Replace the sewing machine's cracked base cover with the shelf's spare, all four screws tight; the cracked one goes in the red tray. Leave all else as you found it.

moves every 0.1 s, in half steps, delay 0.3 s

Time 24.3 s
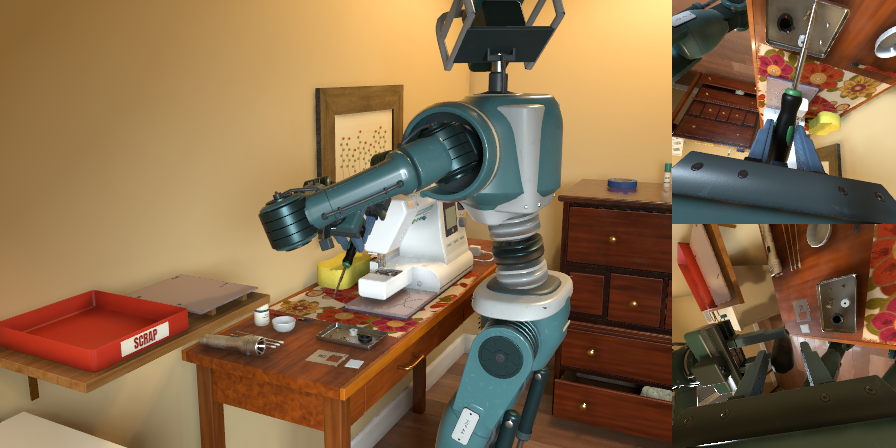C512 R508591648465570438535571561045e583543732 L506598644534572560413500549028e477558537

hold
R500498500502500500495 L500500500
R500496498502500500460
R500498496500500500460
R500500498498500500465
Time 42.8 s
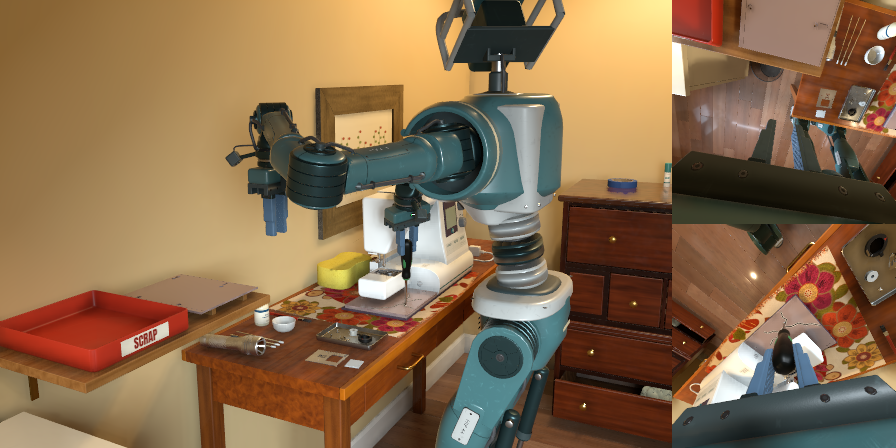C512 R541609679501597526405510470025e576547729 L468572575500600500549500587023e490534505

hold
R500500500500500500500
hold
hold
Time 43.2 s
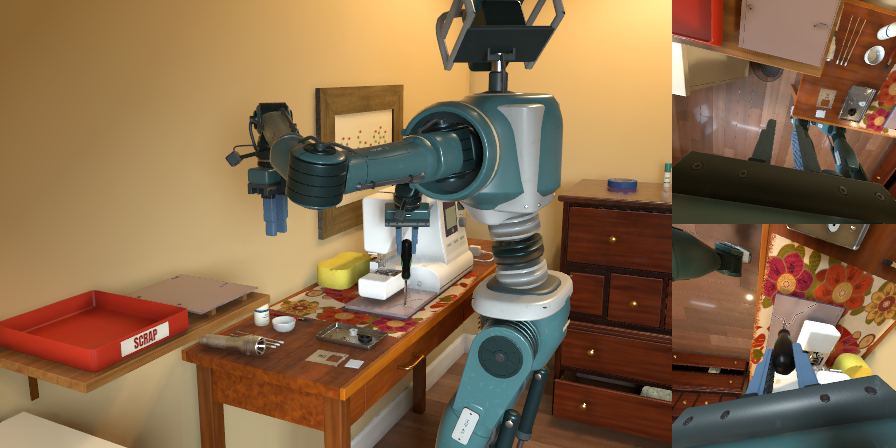C512 R541609679502597526400500507025e577548729 L468572575500600500549500587023e490534505

hold
R500504500
R500506502
R500506502
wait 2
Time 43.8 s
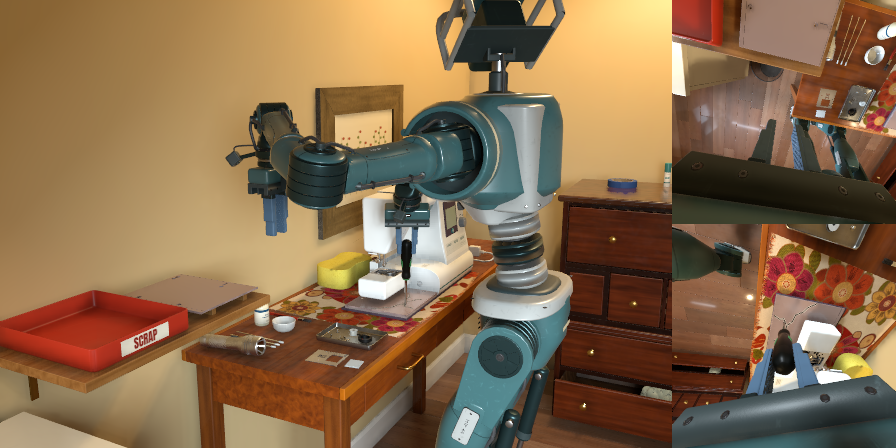C512 R541609679501597526400499507025e577548729 L468572575500600500549500587023e490534505

R500502500
R500496498
hold
hold
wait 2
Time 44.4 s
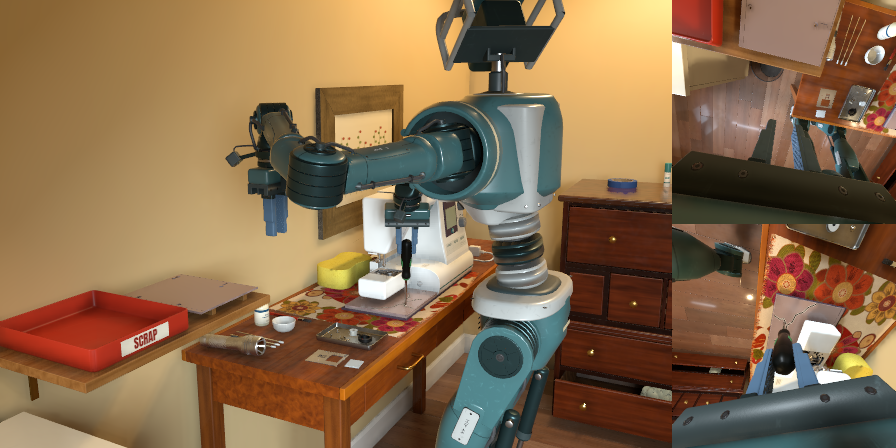C512 R541609679501597526400499507025e576548729 L468572575500600500549500587023e490534505

R500500502
R500504504
R500508504
hold
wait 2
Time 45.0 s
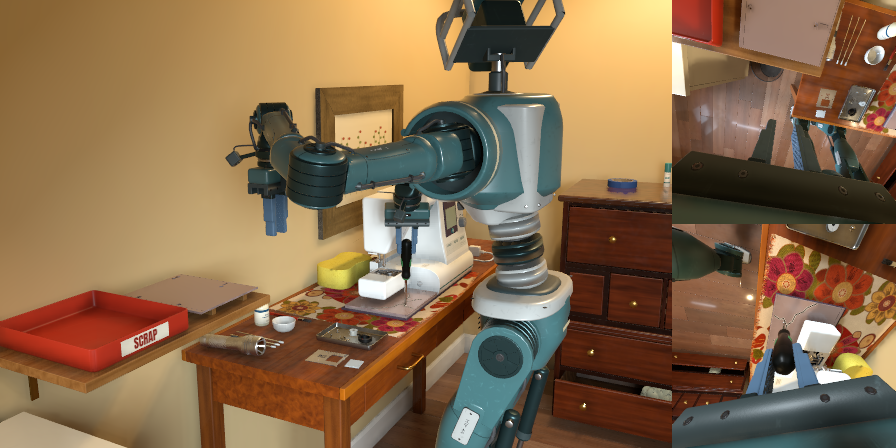C512 R541609679501597526400499507025e577548729 L468572575500600500549500587023e490534505

R500504500499456488500
R500504500498412476500
R500504500497396472500e490474501
R500504500497394470500
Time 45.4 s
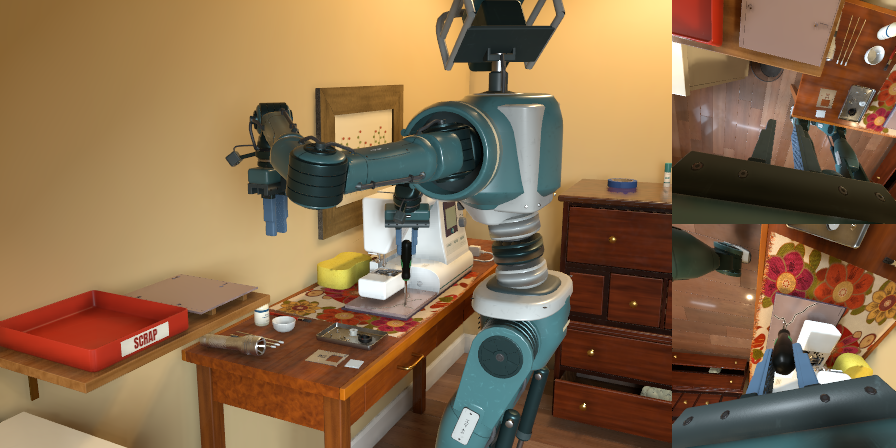C512 R541609679501596526400503495025e577548729 L468572575500600500549500587023e490534505

R502504500497392470500
R502504502497392470500
R502504502497392470500e494476501
R500504502497392470500
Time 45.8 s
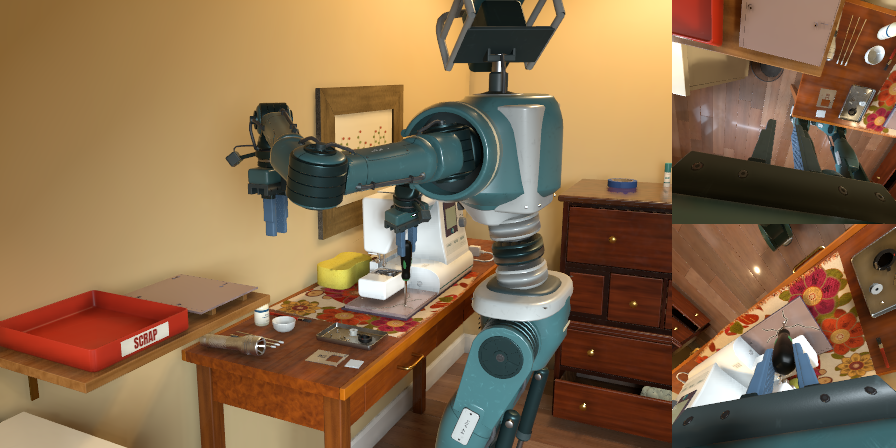C512 R541609679502596527428520433025e575543729 L468572575500600500549500587023e490534505

R500504502497392470500
R500504502497392470500e492474499
R500504502497392470500
R500504502497394470500
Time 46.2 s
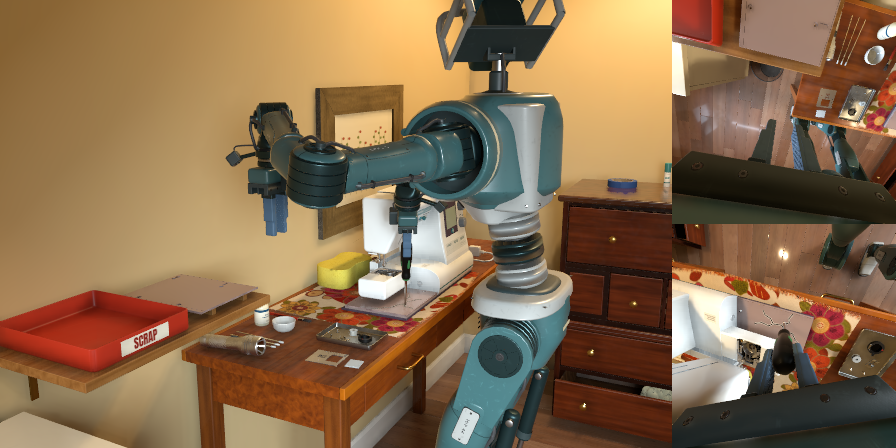C512 R541609679501596527514526404025e573537729 L468572575500600500549500587023e490534505

R498504502497394470500
R498504502497392470500e492474497
R500504502497392470500
R500504502497392472500
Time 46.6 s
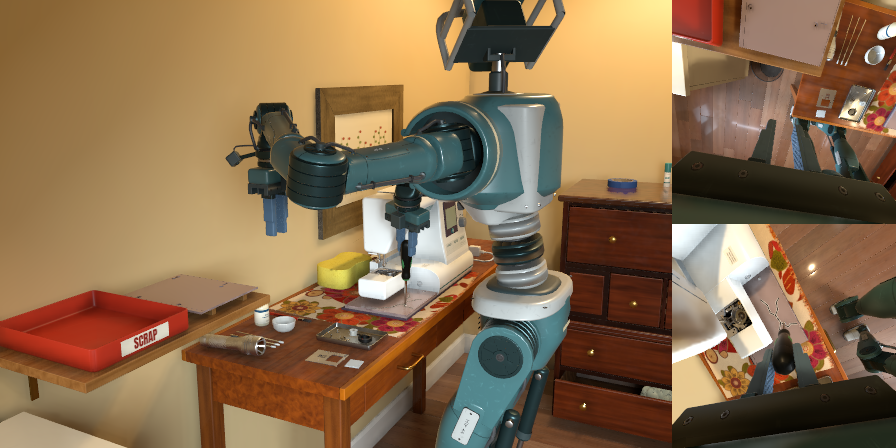C512 R541609679502596527582514445025e571532729 L468572575500600500549500587023e490534505

R498504502497392472500
R498504502497394470500e489474493
R498504500497394470500
R498504500497392470500
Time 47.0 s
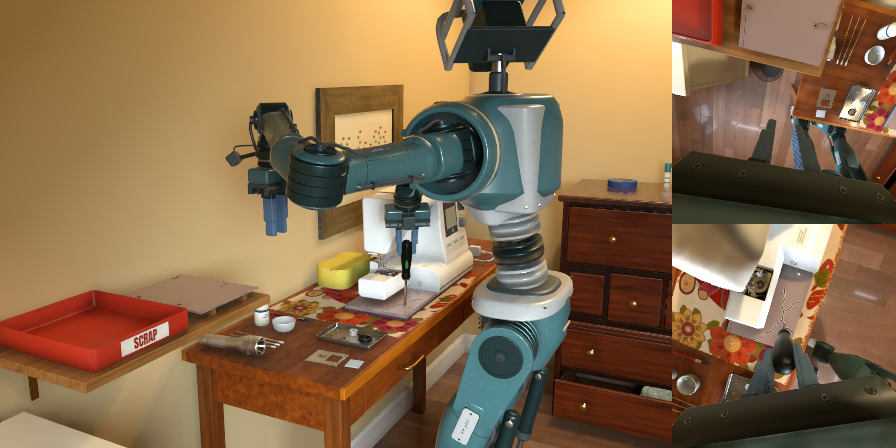C512 R541609679501596526599496511025e569528728 L468572575500600500549500587023e490534505

R500504500497392472500
R500504500497392472500e487474487
R500504500497392472500
R498504500499392470500
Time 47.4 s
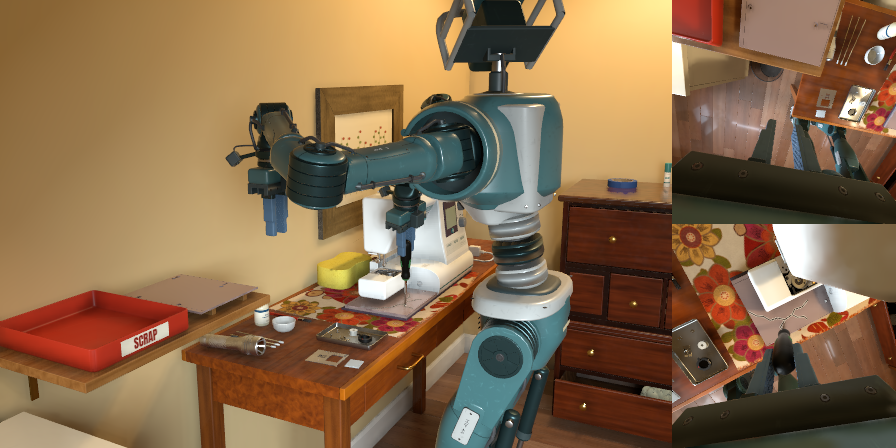C512 R541609679502597526550477584025e567522726 L468572575500600500549500587023e490534505

R500504498499392470500e491498495
R500504500497394472500e500504500
R502504500497394472500
R500504500497400472500
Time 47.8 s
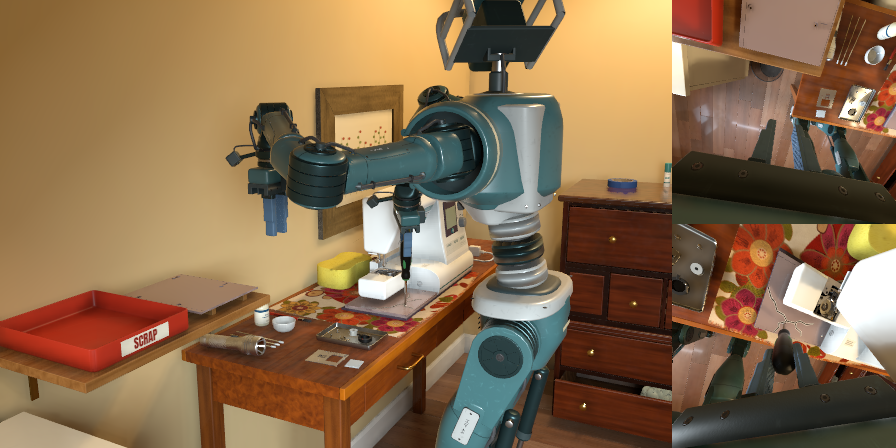C512 R540609679502596526469475592025e564518724 L468572575500600500549500587023e490534505

R500500500498436482500
R500496502500484496500
R500496502501540512500
R498498500502582524500
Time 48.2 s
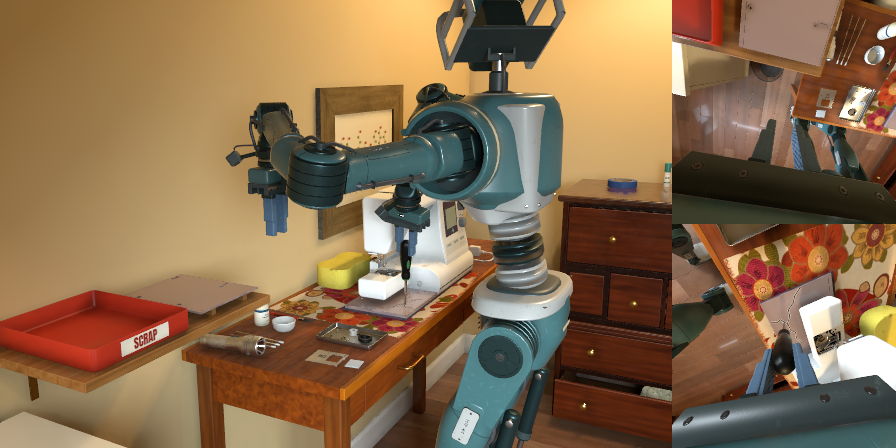C512 R541609679502596526418487555025e563516723 L468572575500600500549500587023e490534505

R500500500503602528500
R500498500501606528500
R500498502501606530500
R500500502503606530500e507518505
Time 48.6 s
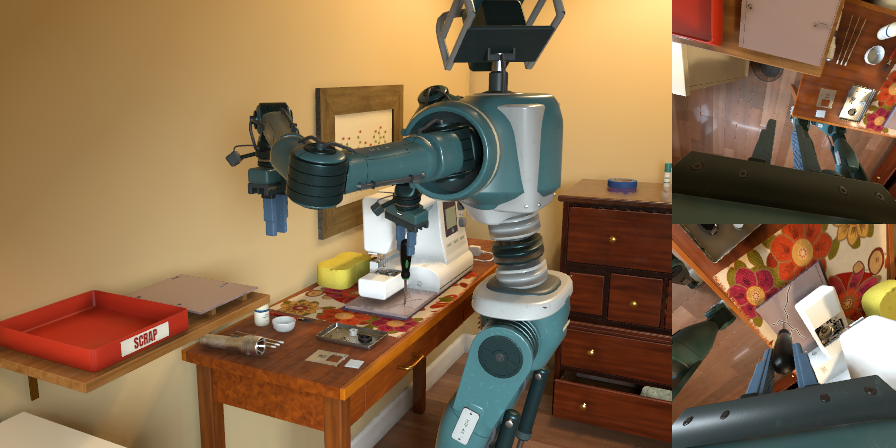C512 R541609679501596526455477586025e565519724 L468572575500600500549500587023e490534505

R500500500503604528500
R500500500501604528500
R500500502501606530500
R502500502503606530500
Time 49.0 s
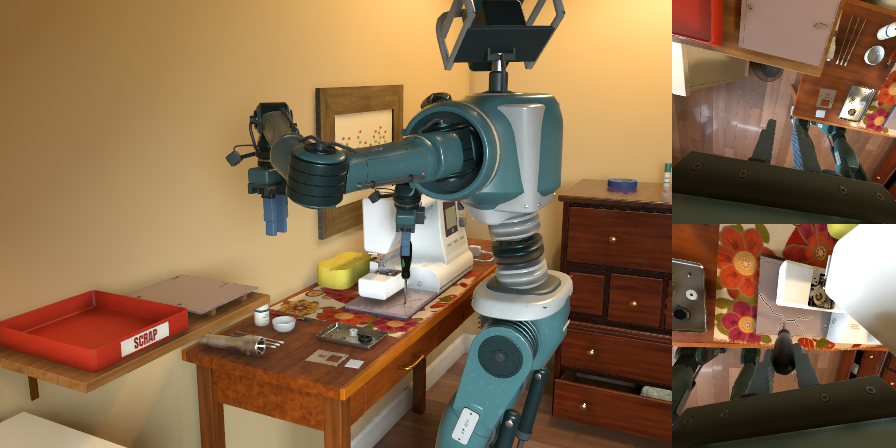C512 R541609679502596526534475590025e567523726 L468572575500600500549500587023e490534505

R500500500503606530500e509520507
R500500498501606530500
R502500500501606528500
R502500500501606528500e508518503
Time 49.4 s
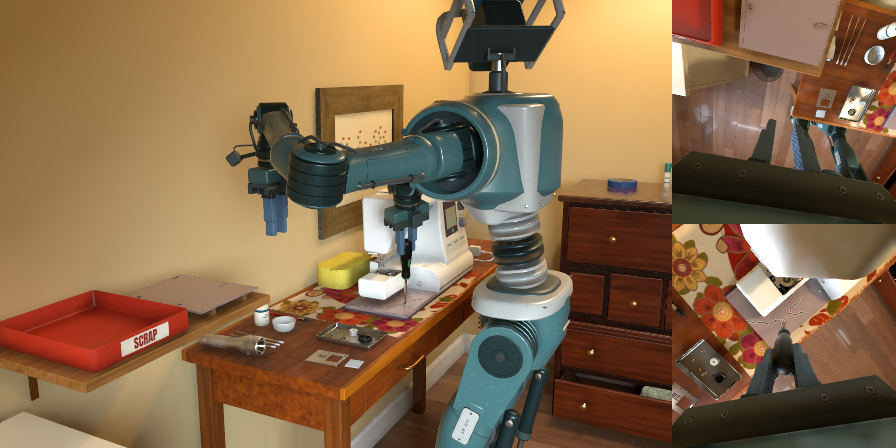C512 R541609680501596526593489536025e570528728 L468572575500600500549500587023e490534505

R500500500503606530500
R500498498503606530500
R502500500503606528500e504514502
R502500500501606528500
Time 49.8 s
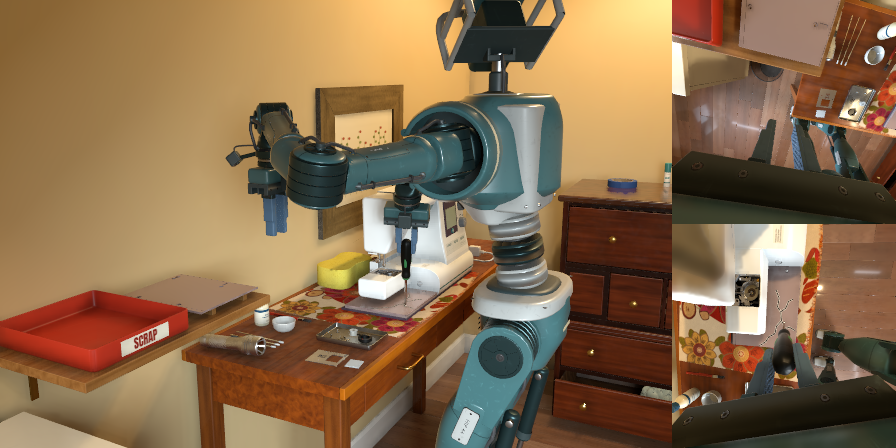C512 R541609680501597526590510459025e572533729 L468572575500600500549500587023e490534505

R500500498503606530500e504512504
R500500498503606530500
R500500498503606528500
R500500500501606528500
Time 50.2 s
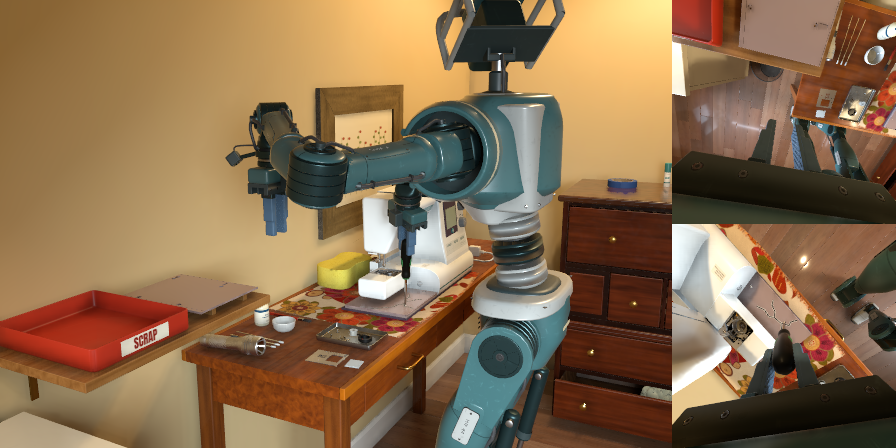C512 R541609679501597526530524408025e573536730 L468572575500600500549500587023e490534505

R500500498501606530500e508520501
R500500498503606530500
R500500498503606528500
R500500500503606528500e506520499
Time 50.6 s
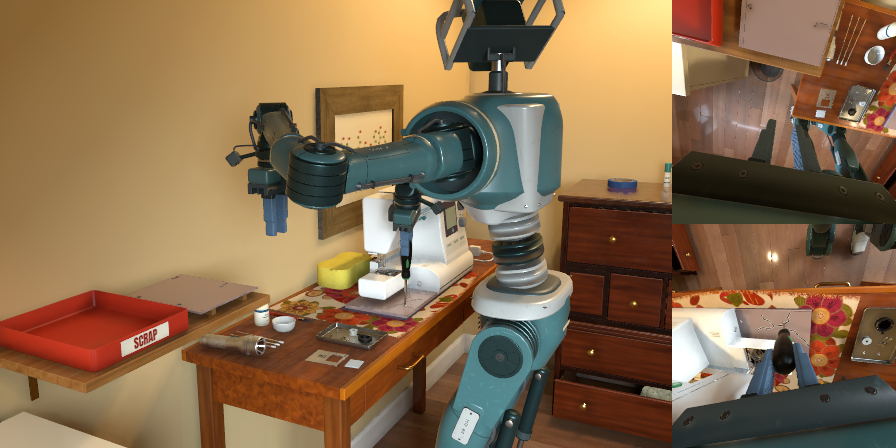C512 R541609679501597526450523417025e575542730 L468572575500600500549500587023e490534505

R498500500503606528500
R498500500502598526500
R500502500501562516500
R500500500501522506500
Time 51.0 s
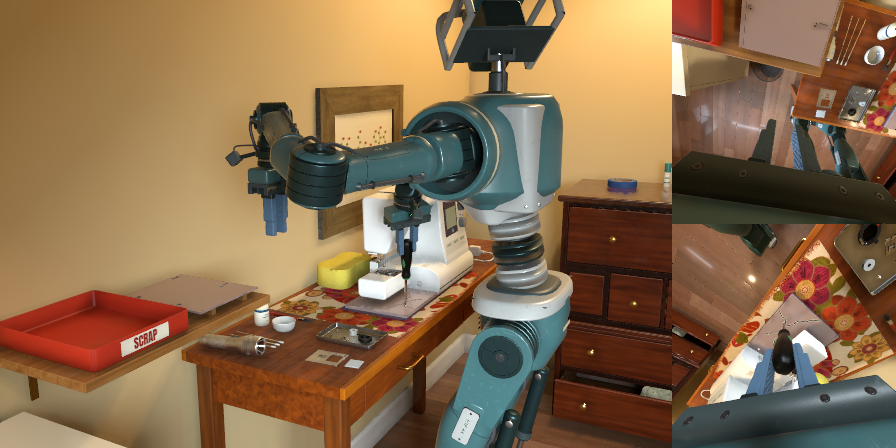C512 R541609679501597526402507480025e576546729 L468572575500600500549500587023e490534505

R500500500500504502500
hold
R500500500
hold
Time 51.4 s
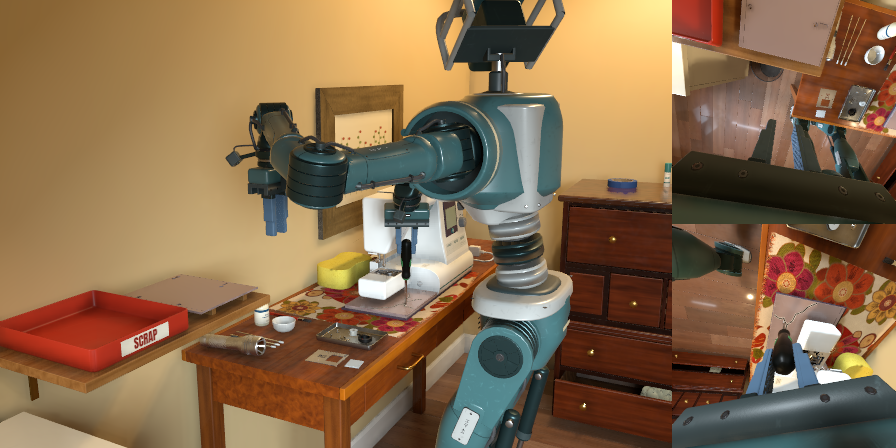C512 R541609679502597526400500507025e577549729 L468572575500600500549500587023e490534505

R500498498
R500500498
R500504500
R500506502
R500504500
R500504500
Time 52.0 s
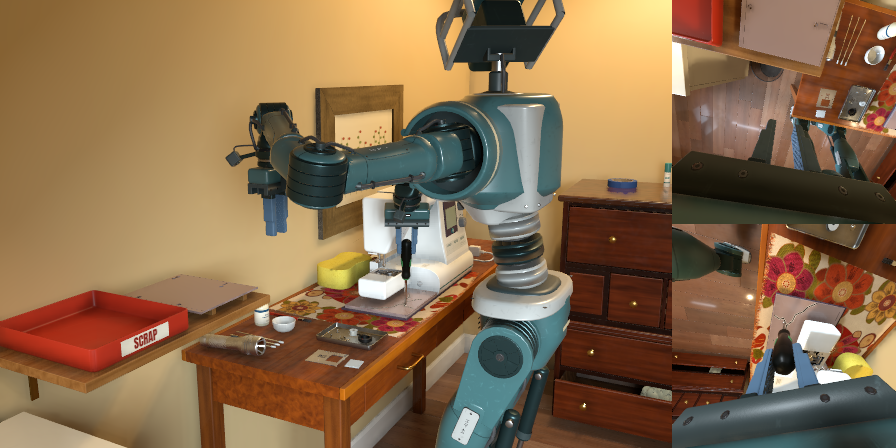C512 R541609679501596526400499507025e577549729 L468572575500600500549500587023e490534505

hold
hold
R500504500497456488500
R500504500496412476500e494476503
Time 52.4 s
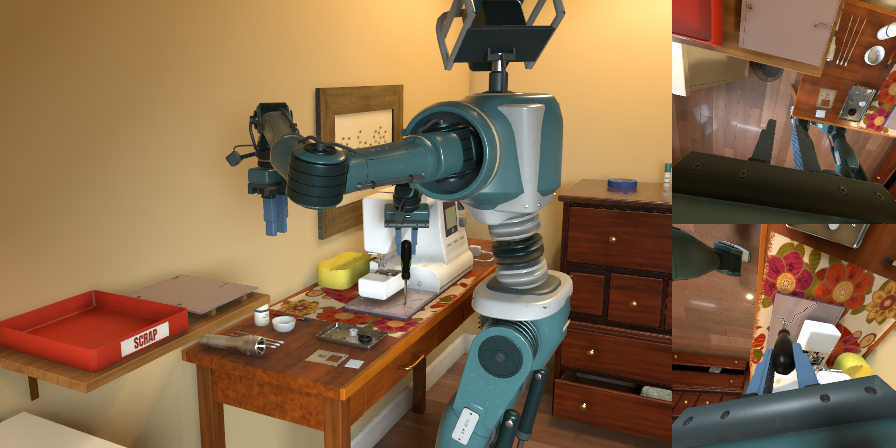C512 R541609679502596527400500507025e577549729 L468572575500600500549500587023e490534505

R502504500497394472500
R502504500497392472500
R500504502497392470500
R500504502495392470500e494472501
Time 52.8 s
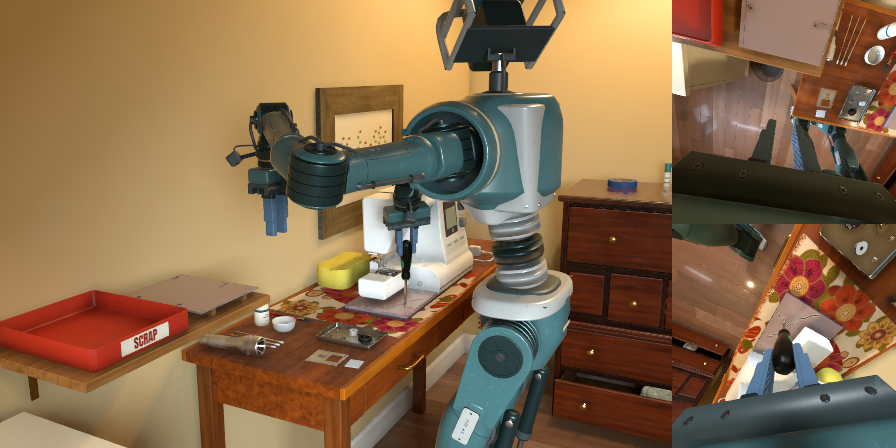C512 R541609679502596526406511467025e576547729 L468572575500600500549500587023e490534505

R500504502495392470500
R500504502497392472500
R500504502497392472500
R500504502497392472500e494472501
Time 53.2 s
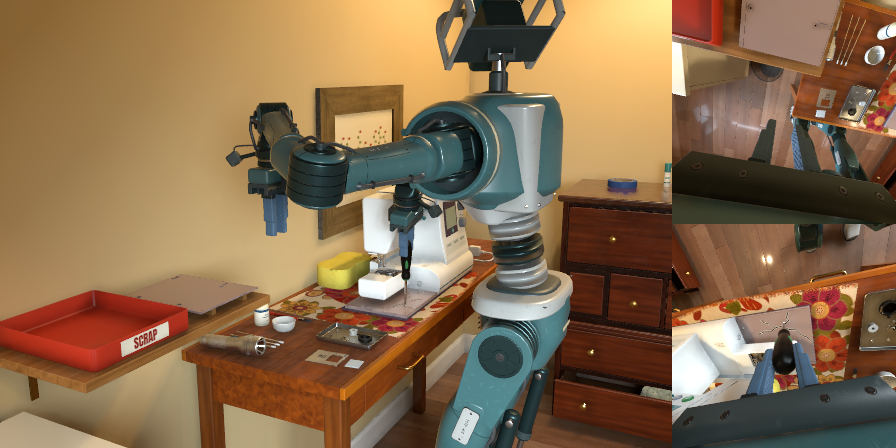C512 R541609679502596526473526407025e574540730 L468572575500600500549500587023e490534505

R500504502497392470500
R498504502497392470500
R498504502497392472500
R500504502497394472500
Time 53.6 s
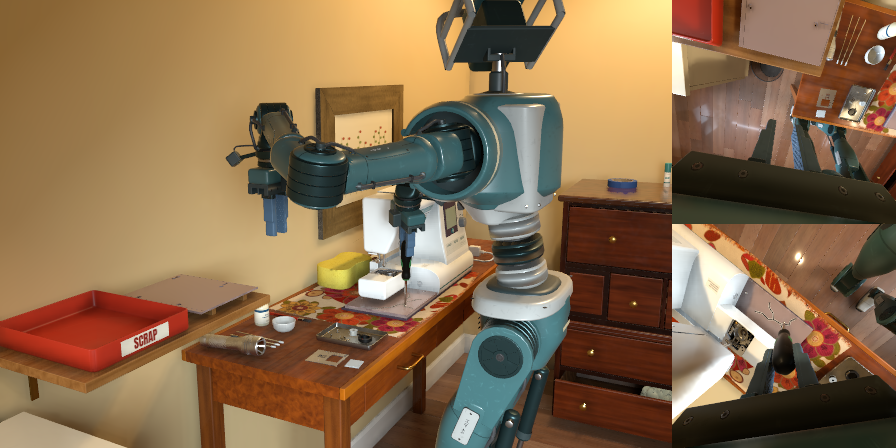C512 R541609679502596526552522418025e572534729 L468572575500600500549500587023e490534505

R498504502497394472500e489474493
R498504502497392470500
R498504502497392470500
R498504500497392472500
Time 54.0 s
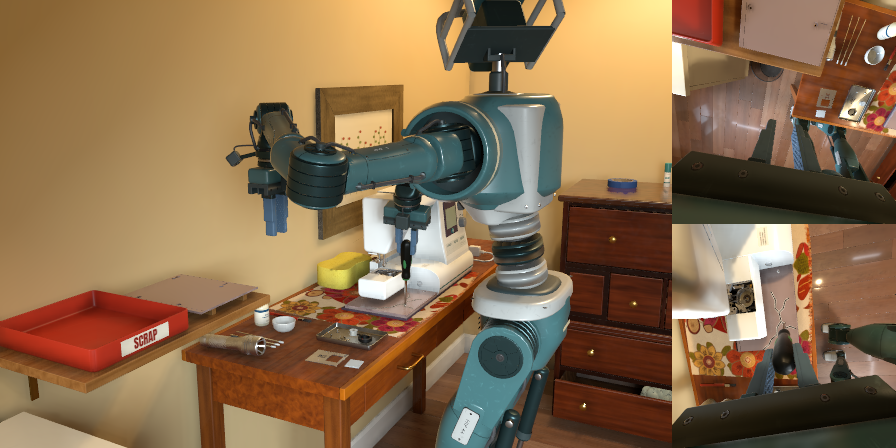C512 R541609679501596526595507471025e571531729 L468572575500600500549500587023e490534505

R498504500497392472500
R498504500497392472500e489476491
R498504500497392472500
R498504500497392472500
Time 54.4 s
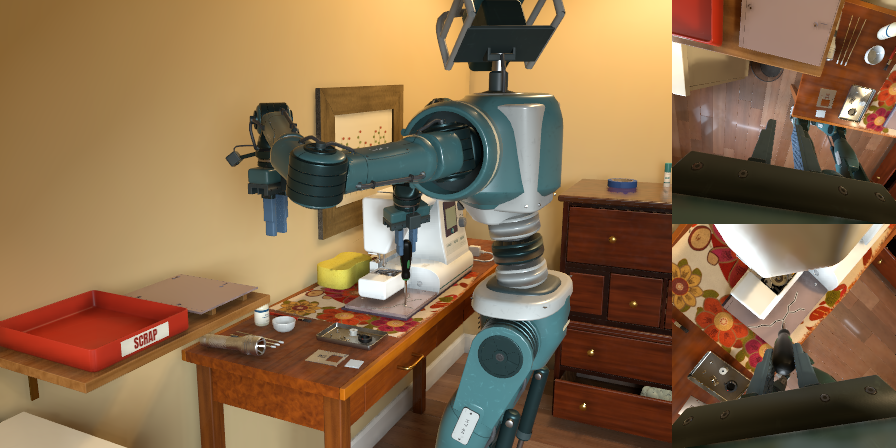C512 R541609679502597526586485549025e568526727 L468572575500600500549500587023e490534505

R500504500497392472500
R500504500497392472500
R500506500497392470500e487476487
R500504500497392470500
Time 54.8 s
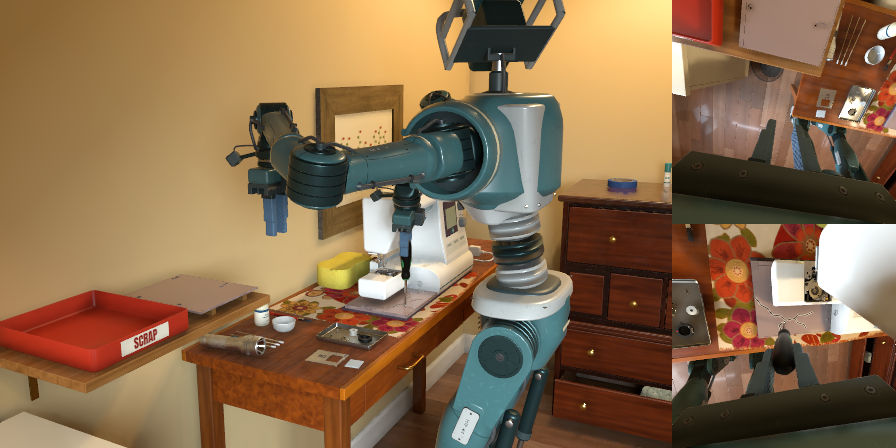C512 R541609679501597526511474596025e566520725 L468572575500600500549500587023e490534505

R500504500497392472500
R500504500498400474500
R500500500499436484500
R500496500500484496500
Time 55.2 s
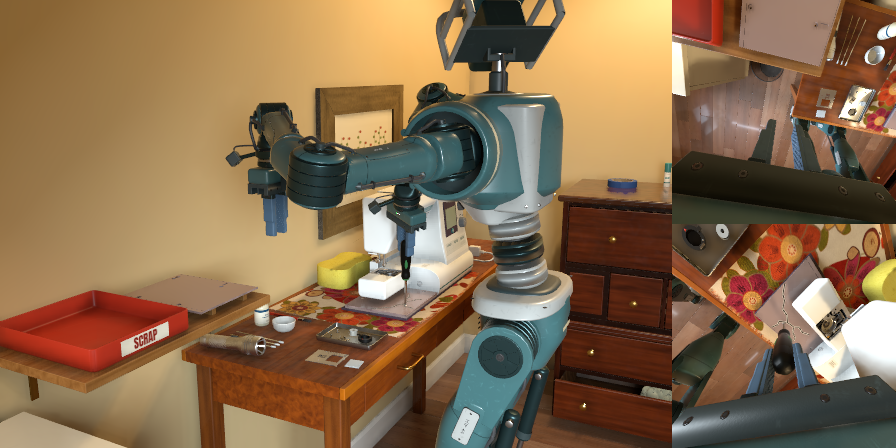C512 R541609679502597526434482573025e563515723 L468572575500600500549500587023e490534505

R500496500501540512500
R500498500502584524500e507510509
R500500502503602528500
R498500502501604528500
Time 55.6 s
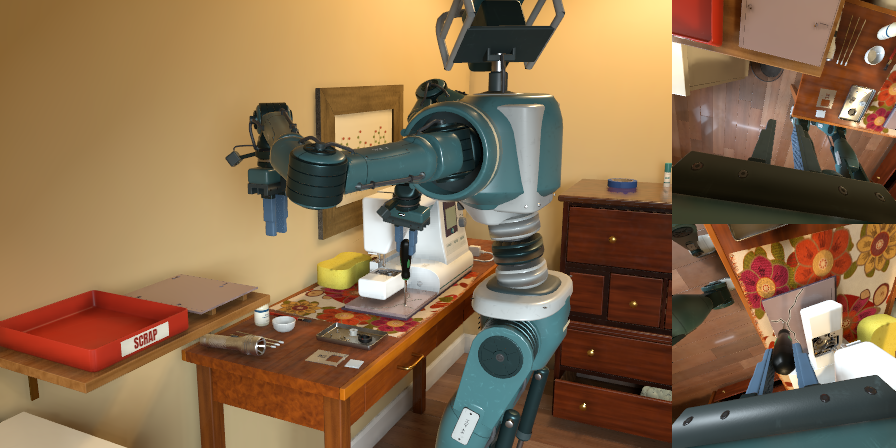C512 R541609679501597526424484563025e563514722 L468572575500600500549500587023e490534505

R498500500501606528500
R500498500503606530500e507518507
R500500500503606530500
R500500500501606528500
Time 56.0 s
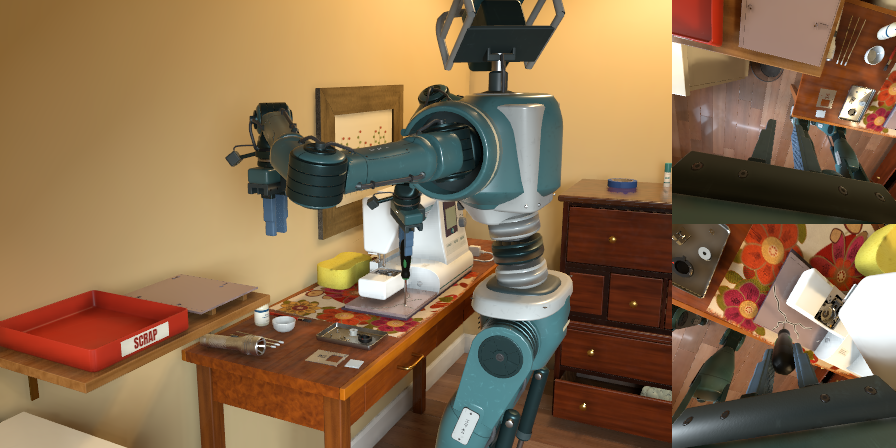C512 R540609679502597526494475597025e566518725 L468572575500600500549500587023e490534505

R500500502501606528500e511518509
R502500502503606530500
R502500500503606530500
R502500500501606528500
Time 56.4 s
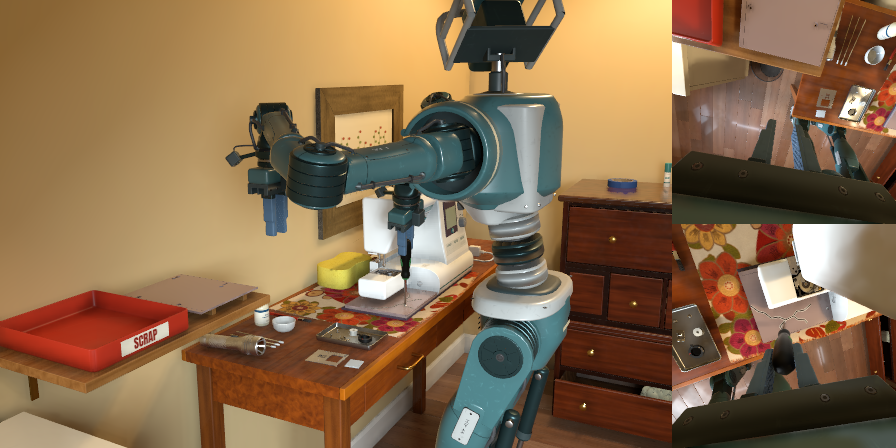C512 R540608679502597526562479576025e567522726 L468572575500600500549500587023e490534505

R500500500501604528500e509516505
R500500500503606530500
R502498498503606530500
R502500498503606530500
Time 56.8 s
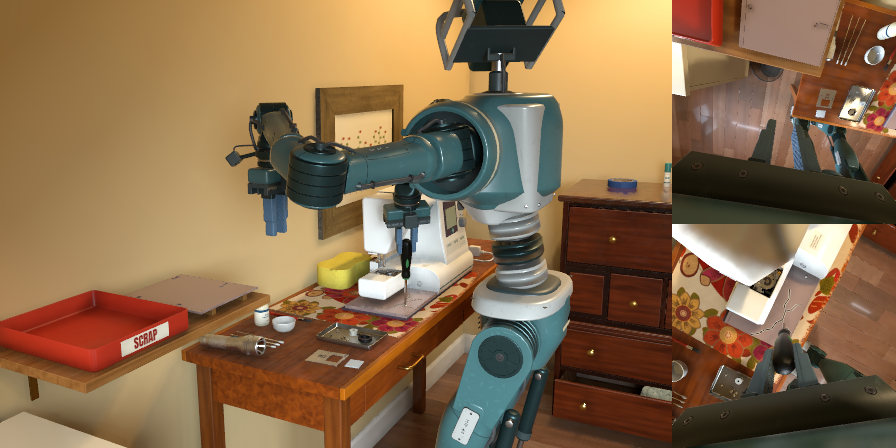C512 R541609680502597525600499497025e570527728 L468572575500600500549500587023e490534505

R502500500503606528500
R500500500501606528500e508518503
R500500498501606530500
R500500498503606530500
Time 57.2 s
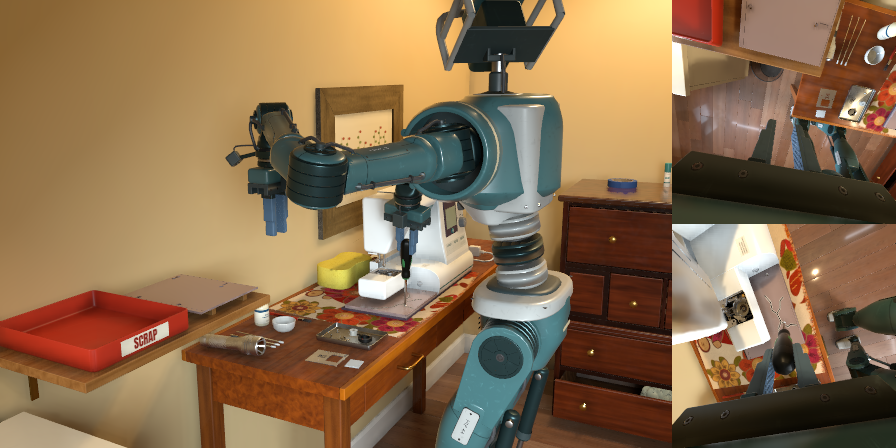C512 R541608679501597526566519427025e572533729 L468572575500600500549500587023e490534505

R500500498503606528500
R500500500503606528500e506522501
R500500500503606528500
R500500498503606530500
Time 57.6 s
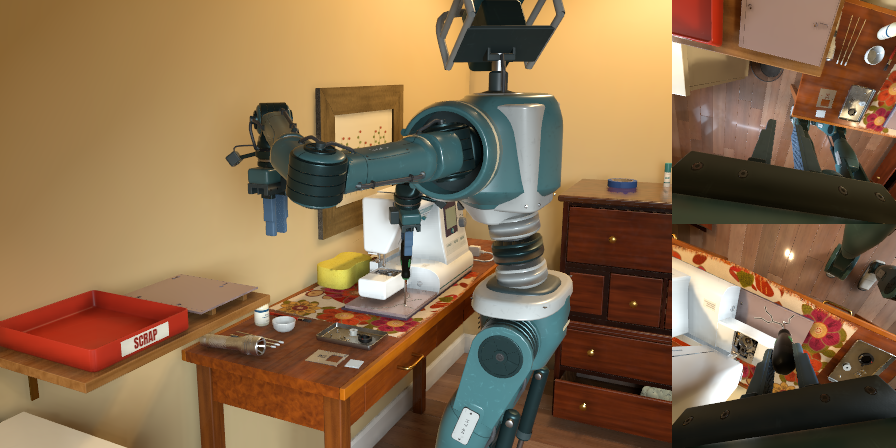C512 R541608679501597526489526404025e573538730 L468572575500600500549500587023e490534505

R500500498503606530500e506520501
R500500498501606528500
R498500498501606528500
R498502500502598526500e506520499
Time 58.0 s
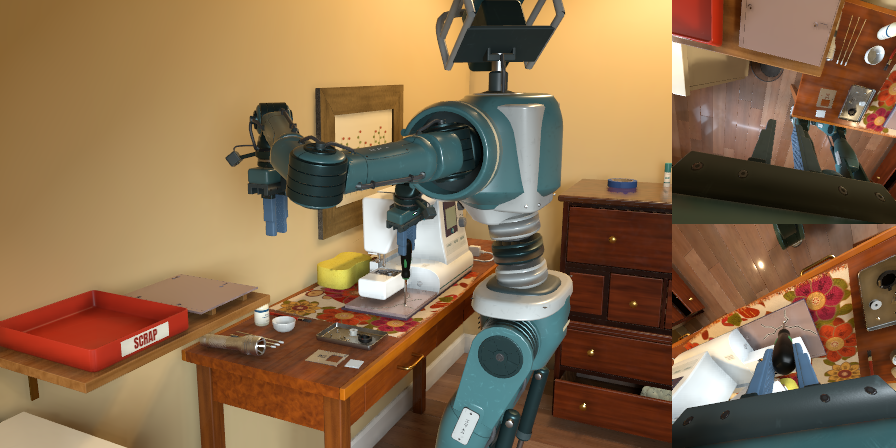C512 R541609679501596526419516444025e575542730 L468572575500600500549500587023e490534505

R500504502501562516500
R500508502501522506500
hold
hold
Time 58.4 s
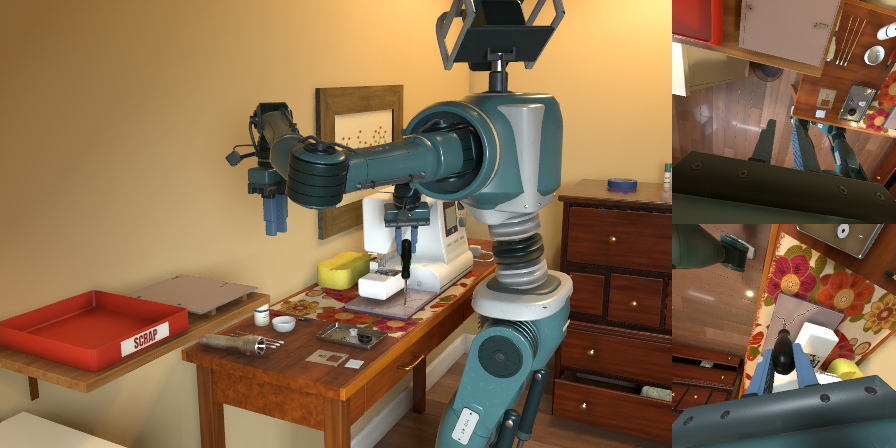C512 R541609679502597526400500506025e576546729 L468572575500600500549500587023e490534505

hold
R500502500
R500496498
hold
R500498500
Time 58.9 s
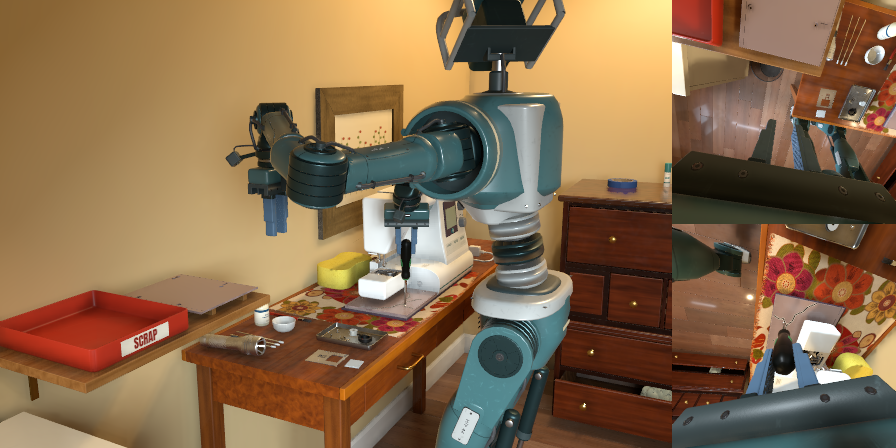C512 R541609679502597526400500508025e576547729 L468572575500600500549500587023e490534505

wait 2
R500498502
R500500502
R502504502
R502508504
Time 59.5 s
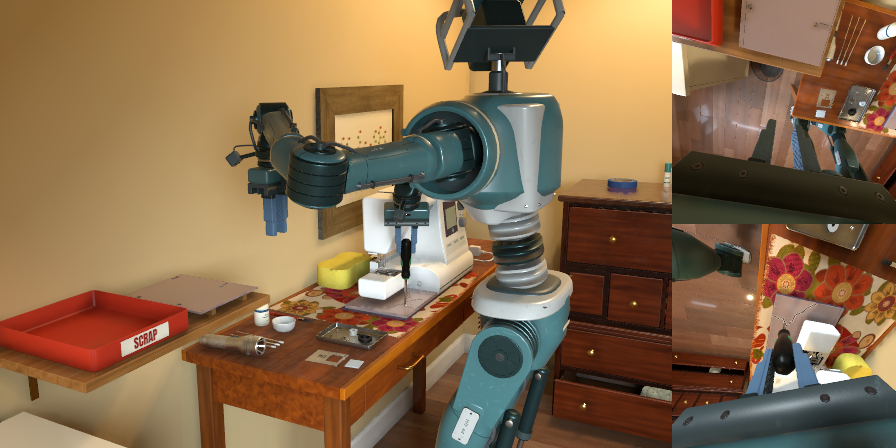C512 R541608679502597526400500507025e576546729 L468572575500600500549500587023e490534505

R500506502
hold
hold
hold
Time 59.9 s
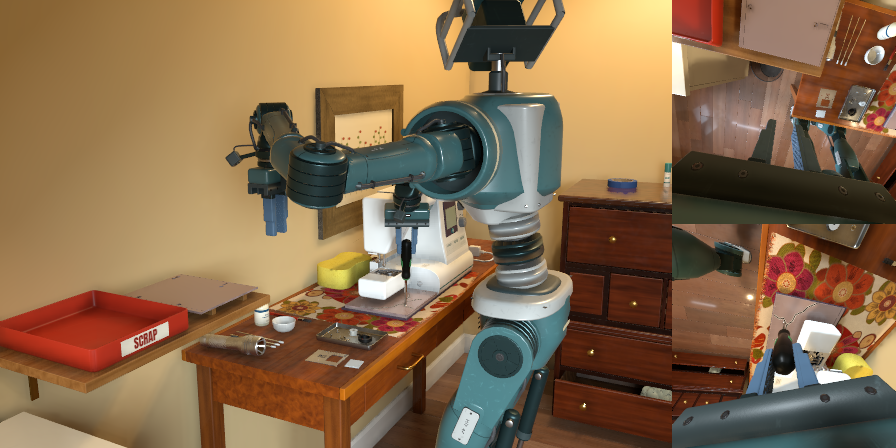C512 R541609679501597526400500507025e577547730 L468572575500600500549500587023e490534505

R500504500499456488500
R500504500498412476500
R500504500497396472500e490474501
R502504500497394472500
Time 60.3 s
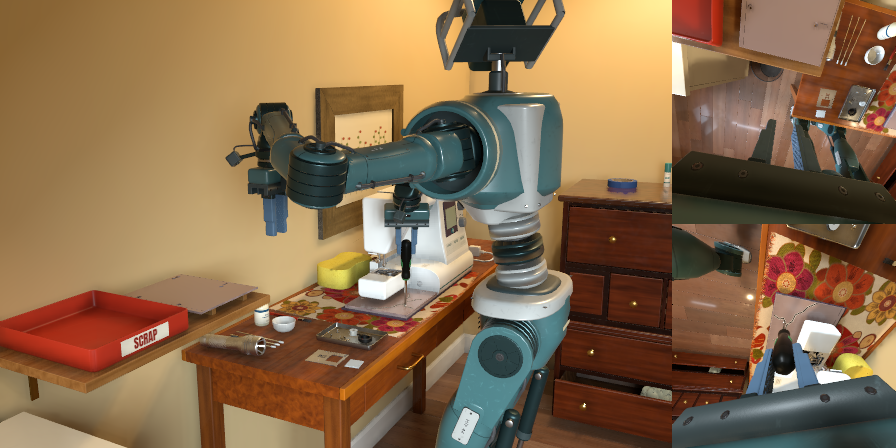C512 R541609679502597526400501503025e576546730 L468572575500600500549500587023e490534505

R502504502497392472500
R500504502497392470500
R500504502497392470500e492472501
R500504502497392472500
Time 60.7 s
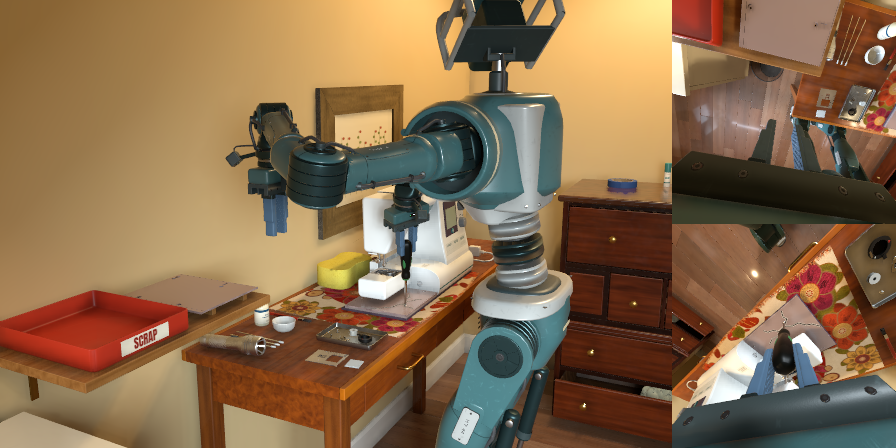C512 R541609679502596526421517441025e575542730 L468572575500600500549500587023e490534505

R500504502497392472500
R500504502497392470500
R500504502497392470500e492474499
R500504502497392472500
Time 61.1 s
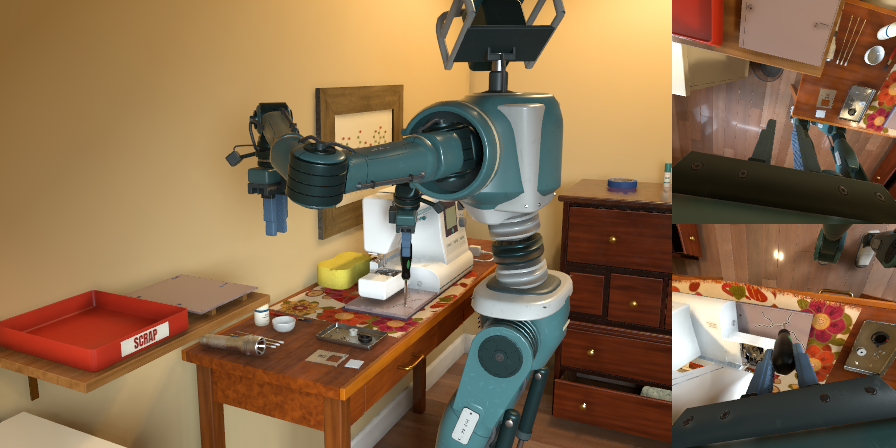C512 R541609679501597526503526403025e573536729 L468572575500600500549500587023e490534505

R500504502497392472500
R498504502499392470500
R498504502499392470500e485474491
R498504502497394470500
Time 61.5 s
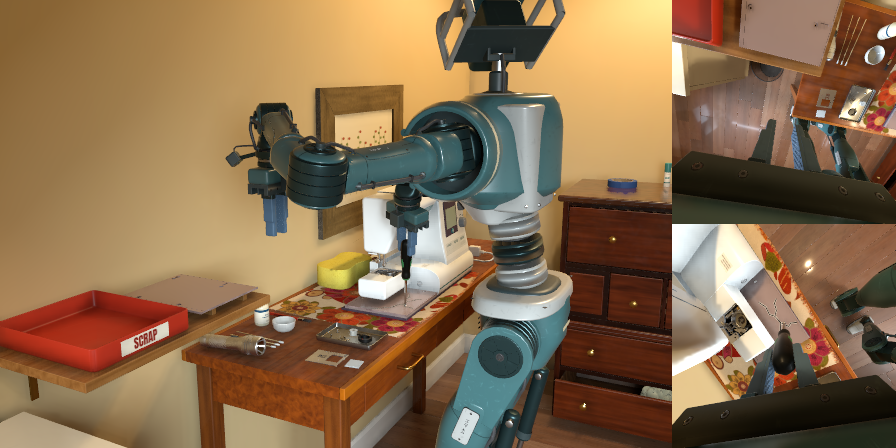C512 R541609680501597526576516437025e571531729 L468572575500600500549500587023e490534505

R498504502497394472500
R498504500497392472500
R498504500499392470500e485474491
R498504500499392470500
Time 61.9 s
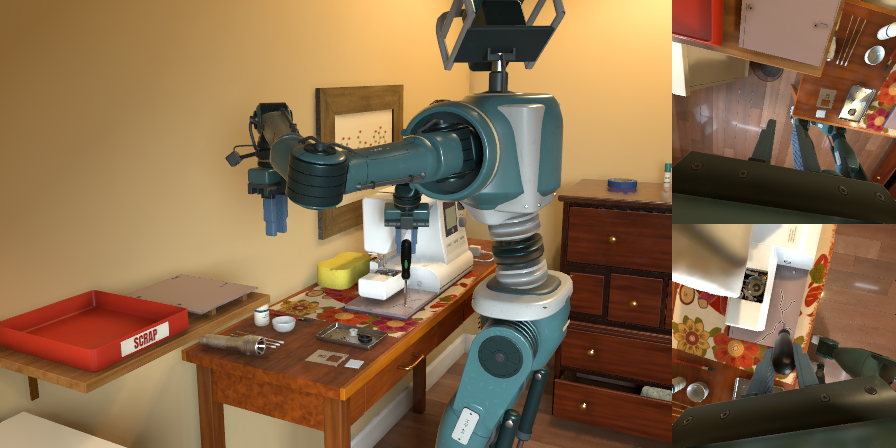C512 R541609680502597526599495511025e569525727 L468572575500600500549500587023e490534505

R500504500497392472500
R500504500497392472500
R498504500497392472500e487474487
R498504500499394470500e487482489
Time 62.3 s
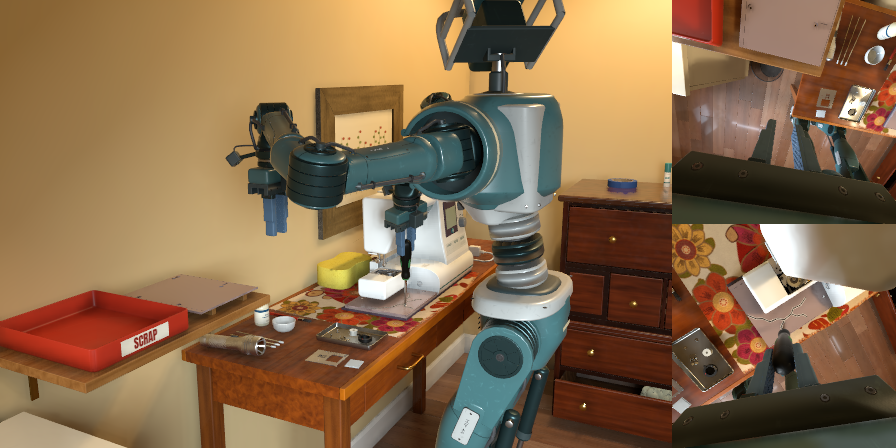C512 R540609679502597526558478578025e566520726 L468572575500600500549500587023e490534505

R500504500499394472500e498504500
R500504500497392472500
R500504502497392470500
R500504500500400474500
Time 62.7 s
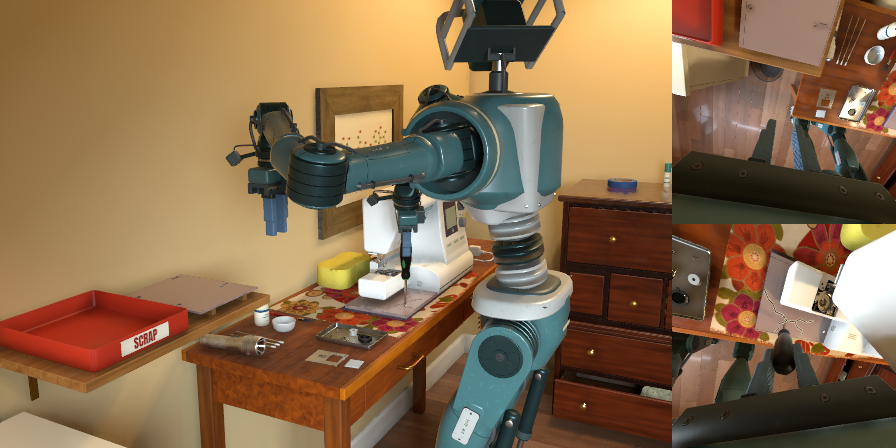C512 R540609679502597526490474596025e564517724 L468572575500600500549500587023e490534505

R500500500499438484500
R500496500500484496500
R500496502501540512500
R498498500502582524500
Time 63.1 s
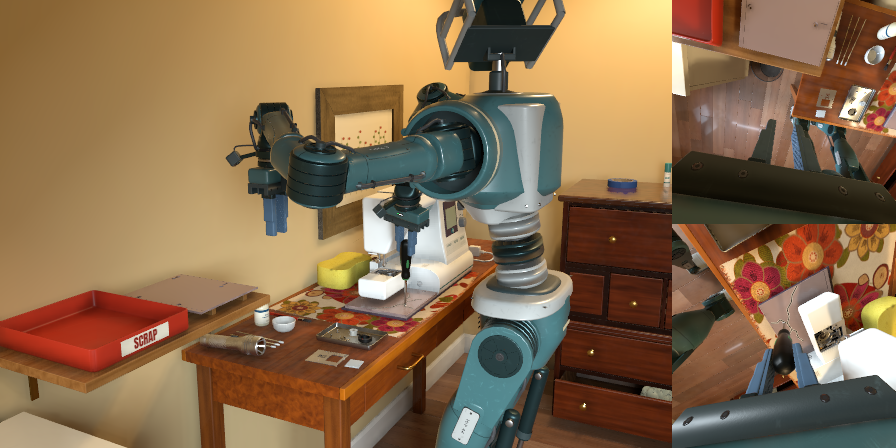C512 R541609679502597526418487555025e564515723 L468572575500600500549500587023e490534505

R498500500503602528500
R500500502501606528500e511518509
R500500502501606528500
R500498500503606528500
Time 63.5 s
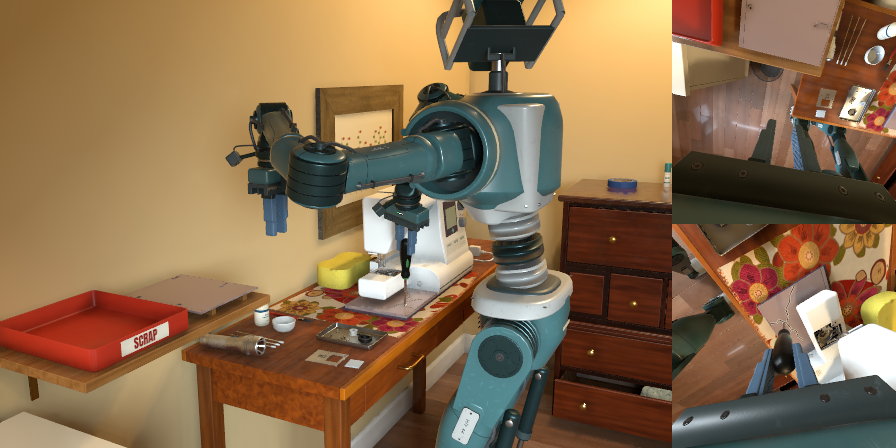C512 R541608679501597526437480575025e565516724 L468572575500600500549500587023e490534505

R500500500503606530500
R500500500501604530500
R502500502501606530500e513518509
R502500502503606528500
